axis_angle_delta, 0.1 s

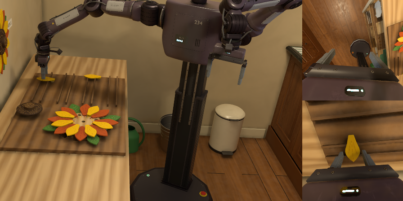R 176 -783 66, 0 0 -100, 90 43 0, 58. L 454 235 422, 0 0 -100, 0 -100 0, 110. Base. Camera 1788 412 980, -84 -29 -46, -37 92 10

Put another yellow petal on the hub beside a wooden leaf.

right position: 0.0 0.1 -1.5; rotation: 0.10 -0.10 -0.99 0.4
left position: 0.0 0.0 0.0
base: 0.0 0.0 0.0
